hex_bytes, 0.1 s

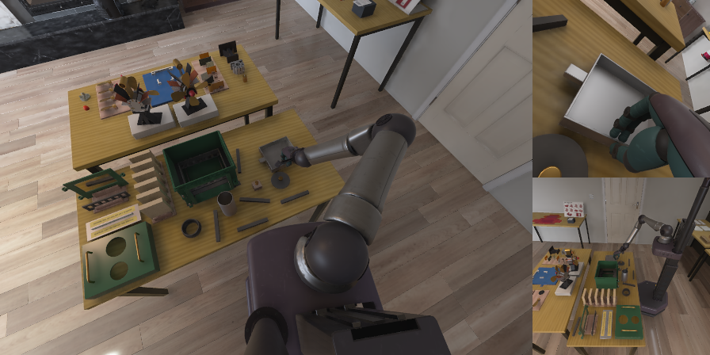R 100 946 580, 0 100 0, -33 0 95, 5, tips 15 37 124, 24 55 125, 7 57 125, -9 42 56, -22 41 51. Base. Camera 979, 0 88 47, 100 0 0

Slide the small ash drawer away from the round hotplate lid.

8007FF7BE800800800DC38008008008008008008008008007FB7FE81C7FB7F880E800800800
